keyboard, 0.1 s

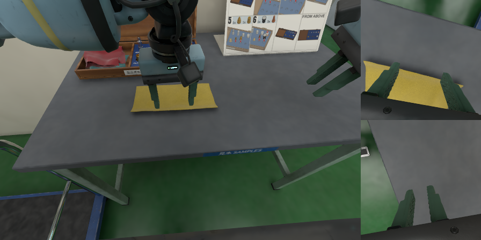R 294 213 252, -9 98 19, -6 -19 98, 22. L -15 259 251, 1 100 1, -99 1 -11, 70. Base. Head -4 53. Camera 354, 0 80 60, 100 0 0

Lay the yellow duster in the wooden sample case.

R> d2 r1 L> d2 e1
